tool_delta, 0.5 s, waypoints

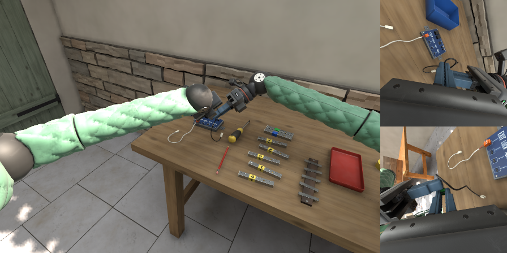R 103 436 710, -80 57 -20, 33 68 65, 10. L 81 424 720, 27 64 72, 80 -57 20, 1. Camera 575, 0 57 82, 100 0 0

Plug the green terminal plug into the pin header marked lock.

R501502500500500500490 L499500497500500500513
